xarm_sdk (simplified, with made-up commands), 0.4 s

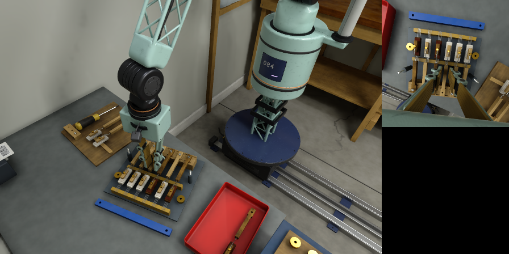R 889 -24 65, 1 0 -100, 33 -95 1, 23. Base. Camera 1207 422 785, -53 -46 -72, -66 75 1
arm.set_servo_cartesian([888.9, -24.3, 65.1, 179.6, -0.6, 19.0])
arm.set_gripper_position(113)
base.move(0.0, 0.0, 0.0)

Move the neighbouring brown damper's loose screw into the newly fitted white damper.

arm.set_servo_cartesian([887.5, -24.2, 81.1, 179.7, -0.6, 19.0])
